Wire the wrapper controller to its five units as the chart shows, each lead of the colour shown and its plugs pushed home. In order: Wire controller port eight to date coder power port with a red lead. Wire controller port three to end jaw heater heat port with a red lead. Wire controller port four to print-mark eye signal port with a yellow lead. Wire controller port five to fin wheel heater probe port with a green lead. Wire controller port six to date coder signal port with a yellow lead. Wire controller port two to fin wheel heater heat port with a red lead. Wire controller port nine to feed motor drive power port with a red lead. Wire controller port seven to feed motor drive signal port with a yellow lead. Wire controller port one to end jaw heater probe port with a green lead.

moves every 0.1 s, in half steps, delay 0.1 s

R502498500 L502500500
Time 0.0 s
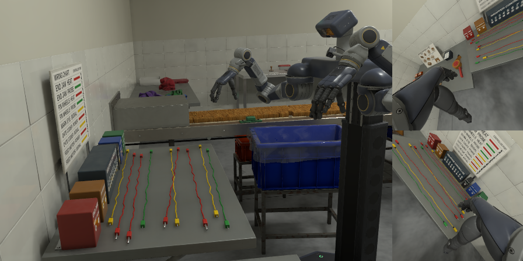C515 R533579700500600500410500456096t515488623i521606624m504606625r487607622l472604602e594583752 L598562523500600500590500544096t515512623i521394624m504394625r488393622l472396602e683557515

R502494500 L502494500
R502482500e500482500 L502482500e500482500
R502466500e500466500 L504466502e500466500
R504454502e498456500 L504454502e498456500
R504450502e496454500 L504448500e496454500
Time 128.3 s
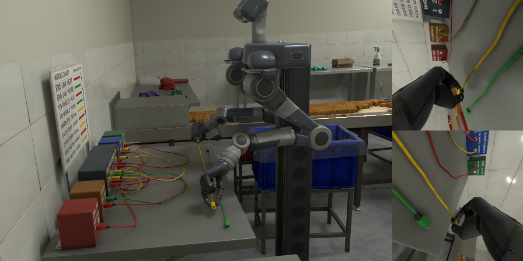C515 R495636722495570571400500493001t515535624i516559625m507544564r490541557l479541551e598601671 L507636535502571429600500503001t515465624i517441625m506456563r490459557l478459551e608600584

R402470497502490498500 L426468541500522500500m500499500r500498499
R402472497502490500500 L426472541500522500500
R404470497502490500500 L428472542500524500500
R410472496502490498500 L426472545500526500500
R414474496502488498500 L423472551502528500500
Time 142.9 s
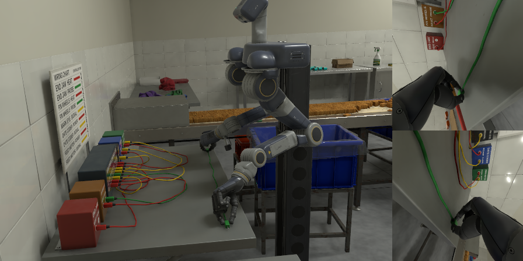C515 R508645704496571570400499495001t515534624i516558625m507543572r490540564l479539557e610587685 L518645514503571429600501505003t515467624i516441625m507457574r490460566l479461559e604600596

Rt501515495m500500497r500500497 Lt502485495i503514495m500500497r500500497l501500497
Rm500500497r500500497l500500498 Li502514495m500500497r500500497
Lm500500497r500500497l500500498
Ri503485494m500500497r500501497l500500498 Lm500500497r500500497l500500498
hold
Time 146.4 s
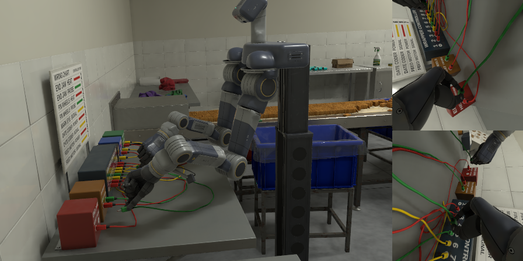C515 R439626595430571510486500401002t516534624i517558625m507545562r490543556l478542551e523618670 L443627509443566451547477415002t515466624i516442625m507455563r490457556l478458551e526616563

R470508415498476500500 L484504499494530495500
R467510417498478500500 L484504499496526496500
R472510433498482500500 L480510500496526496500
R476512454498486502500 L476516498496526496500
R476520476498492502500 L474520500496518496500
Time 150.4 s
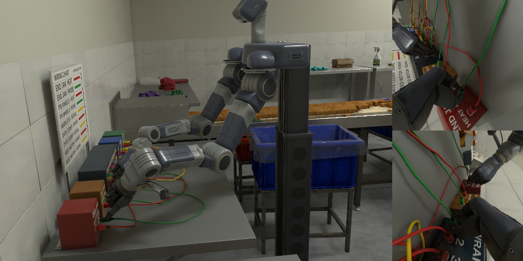C515 R421634567431572492511500401002t518534624i517558625m507545562r490543556l478542551e501602655 L427634508433568471509470405002t516465624i516442625m507455563r490457556l478458551e513604550

R496500504500498500500
R496500502t502527489i501474487 L494496499500502502500t503474489i505526488
R490498503500498500500 L490498499
R486498505 L484498499500502500500
R479498506500496502500 L480496498500504500500
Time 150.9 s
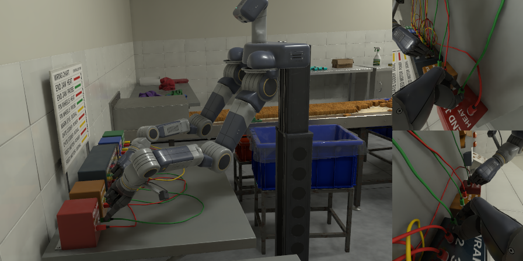C515 R420634567432572491513500401001t518534624i516557625m507545562r490543556l478542551e500601655 L427634508433569473508470405001t516465624i516442625m507455563r490457556l478458551e512603549

R475500506500492502500 L476496496498508498500
R475500506500492502500 L476498494498508498500
R476500504498508502500 L478500498500494504500
R478500502498518502500t498526489i505475488 L484500501499484508500
R486500503500506500500 L484498499497494506500
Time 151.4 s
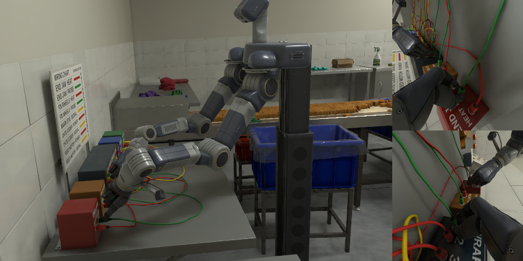C515 R418634567432572490514500401001t520534624i516557625m507545562r490543556l478542551e498599654 L425634508433570474507471405001t518464623i516442625m507455563r490457556l478458551e510600547

R485498507500496502500 L484498497498504500500
R483498507500496502500 L484498497500504500500
hold
Rt497527489
hold
R486498505t498518494i503483493 L486498499t500483494i503518493
R492498503t500504499i501496499 L492498499t500496499i501504499
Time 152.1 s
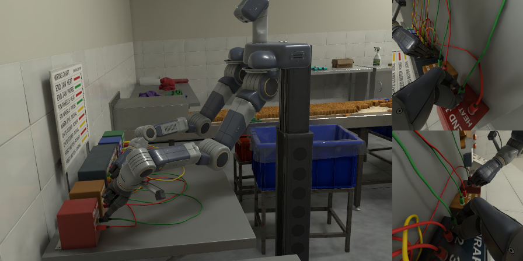C515 R418634567432573489515500401001t519534624i516557625m507545562r490543556l478542551e498599654 L425634508433570475506471405001t518464624i516442625m507455563r490457556l478458551e510600547

R498498504t500499500i500501500 L498498500498500502500t500501500i499499500
R500498504t500498500i500502500 L502500500t500502500i499498500
R502498502t499497500i499503500 L504498502t499503500i499497500
R506494503t499495500i499503500m500500501r500500501l500500501 L508494505t499504500i499497500
R512488503t498496500i499504500m500499505r500498503l500498504 L509488507
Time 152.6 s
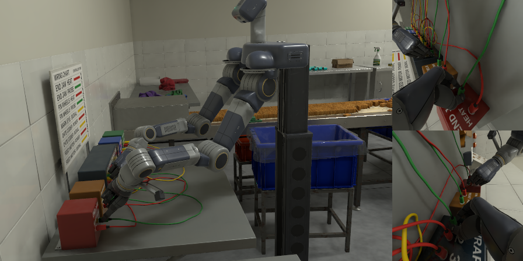C515 R418634567431572490514500401006t519532624i516561625m507545562r490543556l478542551e499600655 L424634508433569474506470405005t518467624i517439626m507455563r490457556l478458551e511601548

R518472504t497497500m500497506r500498506l500499503 L515474511t499502500i500498500m500500503r500501504l501502502
R528458504t497499500i500502500m500499507r500500504l501498505 L525460514t498502500i499498499m500501504l500501503
R540446506i500501500m500500504r500500502l501500503 L541448514i499499500m499501508r500502507l501502505
R547446508r500500502l500500503 L547444512l500501504
R541456508t499500500m499500502l500500502 L541456508r500499503
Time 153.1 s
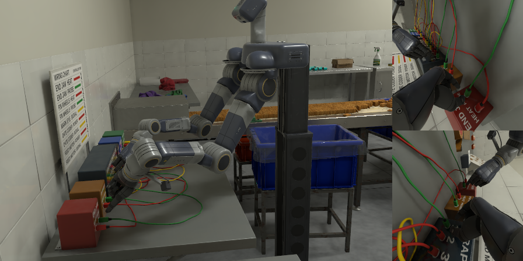C515 R424625568431572490515500401011t516528624i515565625m507543570r490542562l478540556e501603657 L430626510432569474506470405010t516471624i515435625m507457568r490459561l478460554e513604549

R530470505m499500502r500500502 L530470505t499500501m500500502r500500502l500500502e500502504
R514486501m500500502r500500502l501500501 L516486503m500500502r500500502e496498504
Rm500500502r500500502l501500501 L504496502t499500500m500500502r500501502l501500502
R500498502m500501502 Lm500500502
Rr500499501l500499501
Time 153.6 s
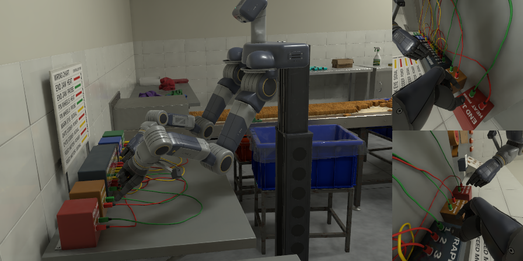C515 R430618568431572490515500401011t515528624i515566625m506543573r490541565l479540559e503604658 L437619511432569474506470405011t515471625i515435626m506457573r490459565l478460558e514605550

R505496510500502500500t500494500i500506500 L506496503500498500500t500505500i500495500
R513494531500506500500t500486500i500515500r500499501 L512494503502494502500t500513500i500487500
R521492556500510500500t500478500i500522500 L518492506504490502500t500521500i500479500l500501501
R529490579498516498500t500475500i500525500 L524488506506484503500t500525500i500475500
R532488591498518498500t500474499i500523499 L528486507508482501500t500526499i500475498
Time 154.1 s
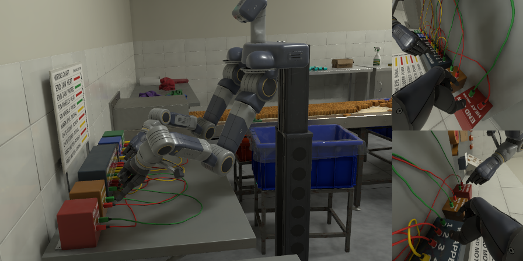C515 R432618575431572493510500401032t515515625i515580626m506543574r490540566l478539560e506608661 L439618511433569472510471405029t515484624i515422626m506457574r490460566l479461559e516606552

R534488595500520498500t500482498i500517498 L530486507508482501500t500520498i500481497
R533488597502520498500 L530488507508482503500i500490498
R531490597502520498500t500497499 L532488507508482503500
R532490595500520498500 L534488507508480503500
R534490595500520498500 L534490505508480501500
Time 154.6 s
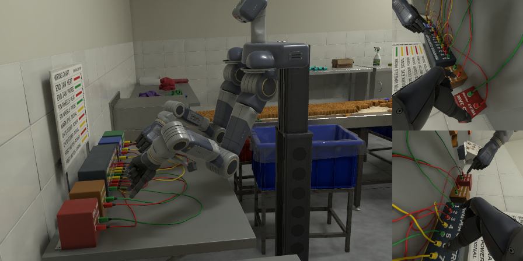C515 R441615601432573504492499400071t515488623i515606624m506543574r490540566l478539560e519617672 L447615512437570466528479406071t515512623i515394624m506457574r490460566l479461560e520611556

R533492597500520498500 L535490507508482501500
R531494597500520496500 L539492508508482503500
R531494597502520496500 L541494508508482503500
R533496597502520498500 L544494506508482503500
R534498595500520498500 L546494506508480501500
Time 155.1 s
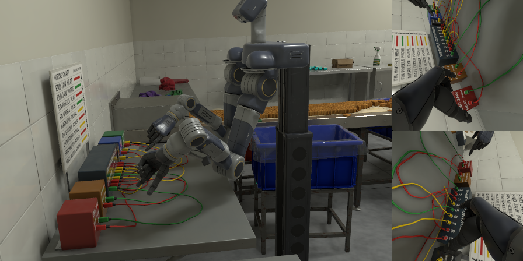C515 R450612628436575516474499403072t515488623i515606624m506543574r490540566l478539560e535621679 L457613513443572460545487412071t515512623i515394624m506457574r490460566l479461560e526615561

R533498597500520498500 L550496506508480501500
R533498597502520498500 L551498509508482503500
R532498595500520498500 L552498507508482503500
R532500595500520498500 L552498507508480501500
R530500593502518498500 L552498507508482501500
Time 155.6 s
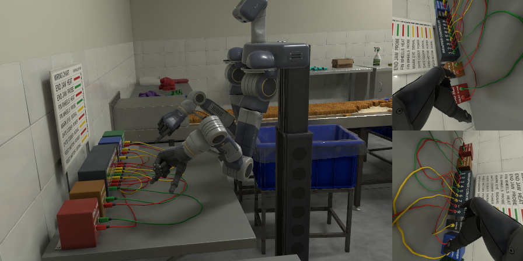C515 R459612654441576528456499410072t515488623i515606624m506543574r490540566l478539560e553622681 L471612515449574456561494421071t515512623i515394624m506457574r490460566l479461560e535619566

R528500585500516498500 L548500506508484501500
R522500564500514498500 L536500505506488501500
R514500541502510498500 L524500504504492500500
R506498523 L512500501
R503498510500502500500 L506500501500498500500
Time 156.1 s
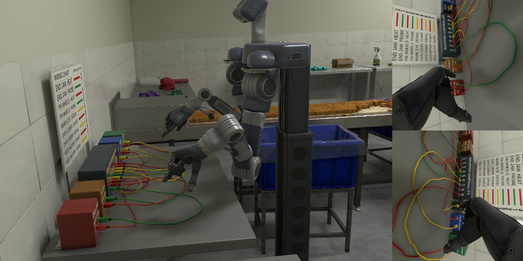C515 R466612674446576536445500417072t515488623i515606624m506543574r490540566l478539560e563620679 L482613516455576454571500429071t515512623i515394624m506457574r490460566l479461560e542621570

L504498500
hold
R504500500
hold
hold
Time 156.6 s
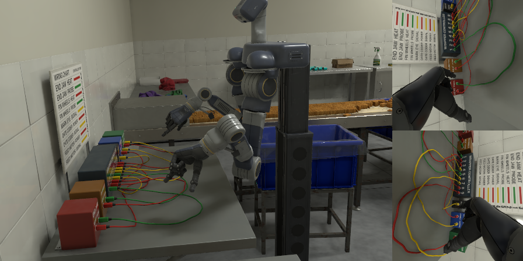C515 R466612676447576536444500417072t515488623i515606624m506543574r490540566l478539560e563620679 L482613516455576454572500430071t515512623i515394624m506457574r490460566l479461560e542621571

hold
hold
hold
hold
hold
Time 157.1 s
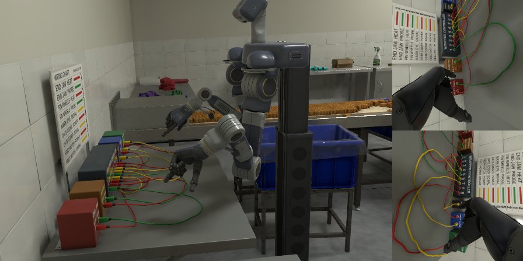C515 R466612676447576536444500417072t515488623i515606624m506543574r490540566l478539560e563620679 L482613516455576454571500430071t515512623i515394624m506457574r490460566l479461560e542621571

hold
hold
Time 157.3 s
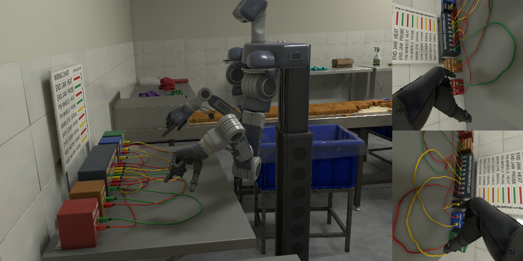C515 R466612676447576536444500417072t515488623i515606624m506543574r490540566l478539560e563620679 L482613516455576454571500430071t515512623i515394624m506457574r490460566l479461560e542621571

hold
hold
hold
hold
hold
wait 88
done
